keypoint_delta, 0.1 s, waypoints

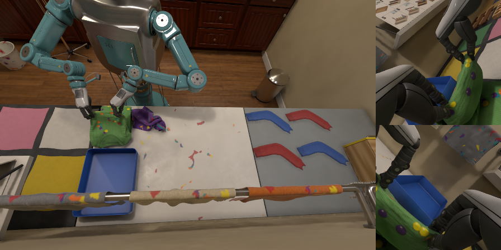R -412 756 413, 7 95 -31, 21 -32 -93, 2, tips 10 33 125, 22 47 125, 6 53 127. L -285 755 433, -17 95 -27, 51 32 80, 0, tips 16 -37 125, 21 -51 126, 1 -51 125. Base. Camera 905, 8 89 45, 100 -9 0

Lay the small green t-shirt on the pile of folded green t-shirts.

R502517512497501510495506518t509539482i496477488m499484491 L496517512508502514508505514t504464482i498526487m504511494 B500500500
